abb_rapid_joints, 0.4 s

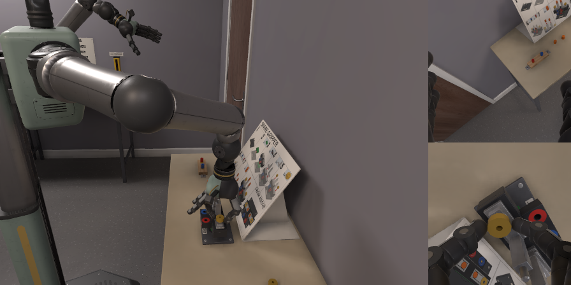R joints 95 75 -115 105 -70 -2 -9, 429 -438 108, -1 4 -100, -63 77 4, 25, tips 0 -22 145, 23 90 139, 0 20 146, -23 95 135. L joints -36 83 84 131 -70 27 165, 449 308 528, 61 -55 -57, -79 -48 -38, 126, tips 0 76 145, 23 -74 147, 0 -74 147, -23 -74 147. Torso joints 863. Camera 76 -1025 657, 44 80 -41, 88 -47 3
T_ROB_R: MoveAbsJ [95.4,74.6,-115.2,105.5,-69.7,-1.5,-9.4], vmax, fine, tool0;
T_ROB_R: g_MoveTo 24.8;
T_ROB_R: Set_thumb [0.0,-22.2,144.6];
T_ROB_R: Set_index [23.0,89.8,139.4];
T_ROB_R: Set_middle [0.0,20.3,146.1];
T_ROB_R: Set_ring [-23.0,95.5,135.3];
T_ROB_L: MoveAbsJ [-36.2,83.3,83.7,130.8,-70.2,26.9,164.5], vmax, fine, tool0;
T_ROB_L: g_MoveTo 126.1;
T_ROB_L: Set_thumb [0.0,75.8,144.9];
T_ROB_L: Set_index [23.0,-74.1,146.5];
T_ROB_L: Set_middle [0.0,-74.1,146.5];
T_ROB_L: Set_ring [-23.0,-74.1,146.5];
Set_torso [862.5];

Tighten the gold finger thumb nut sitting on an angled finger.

T_ROB_R: MoveAbsJ [98.0,72.5,-118.7,105.2,-70.3,-1.7,-59.4], vmax, fine, tool0;
T_ROB_R: g_MoveTo 23.4;
T_ROB_R: Set_thumb [0.0,-21.0,144.6];
T_ROB_R: Set_index [23.0,102.8,129.4];
T_ROB_R: Set_middle [0.0,18.5,146.1];
T_ROB_R: Set_ring [-23.0,102.2,128.6];
T_ROB_L: MoveAbsJ [-36.2,83.2,83.7,130.9,-70.2,26.9,164.5], vmax, fine, tool0;
